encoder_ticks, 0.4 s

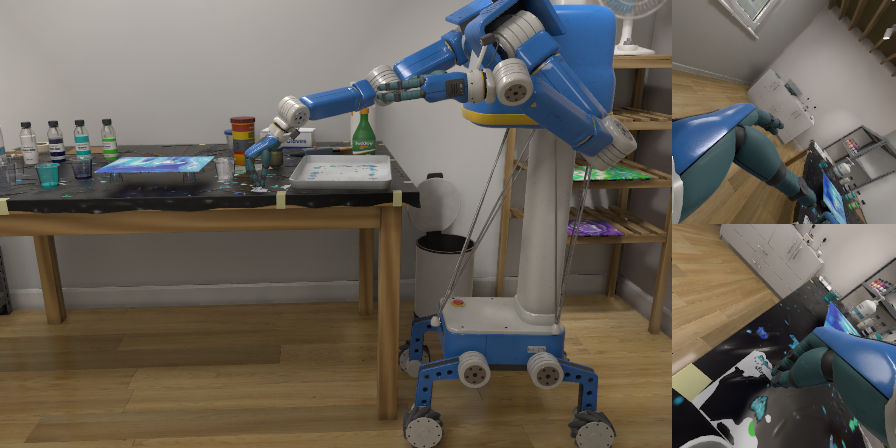R joints 65 -1 -45 34 23 -53 40, 724 79 776, 0 0 -100, 99 14 0, 0, tips 15 40 126, 21 50 126, 4 48 126. L joints -38 24 56 135 93 -44 62, 347 465 1069, 78 -62 -3, -61 -78 14, 96, tips 15 12 123, 21 -106 124, 4 -106 125. Torso joints 576. Base. Camera 408 1709 1149, 6 -95 -29, -100 -6 -1
2784,2032,1539,2434,2310,1445,2509,0,15,40,126,21,50,126,4,48,126,1619,2325,2682,3587,3105,1546,2758,96,15,12,123,21,-106,124,4,-106,125,576,0,0,2048

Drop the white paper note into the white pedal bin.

2783,2031,1538,2430,2308,1450,2510,0,21,85,101,17,21,109,5,33,116,1619,2326,2682,3587,3104,1546,2759,96,15,12,123,21,-106,124,4,-106,125,576,0,0,2048
